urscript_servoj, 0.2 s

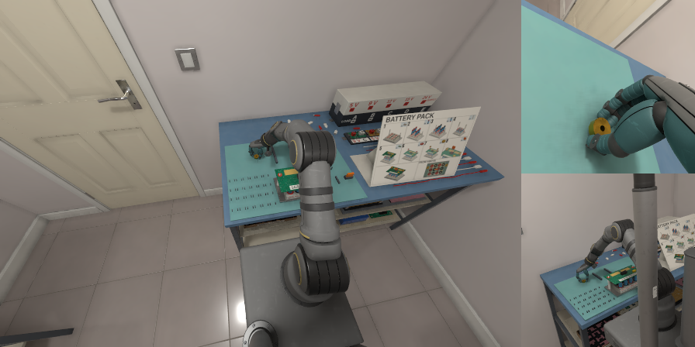R joints 6 45 4 82 46 39 -87, 597 63 22, 1 0 -100, 64 77 0, 20, tips 13 21 105, 18 55 106, 3 54 106. Torso joints 488. Base. Camera 13 145 652, 60 -11 -80, -18 -98 0
servoj([0.1003, 0.7907, 0.0617, 1.4249, 0.7999, 0.6735, -1.5177])
rq_move(191)
set_thumb([0.013, 0.021, 0.105])
set_index([0.018, 0.055, 0.106])
set_middle([0.003, 0.054, 0.106])
set_torso([0.488])
set_base([0.000, 0.000, 0.0000])

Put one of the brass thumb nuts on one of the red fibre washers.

servoj([0.0978, 0.7849, 0.0596, 1.4252, 0.7970, 0.6769, -1.5115])
rq_move(243)
set_thumb([0.014, 0.034, 0.102])
set_index([0.018, 0.048, 0.104])
set_middle([0.003, 0.052, 0.105])
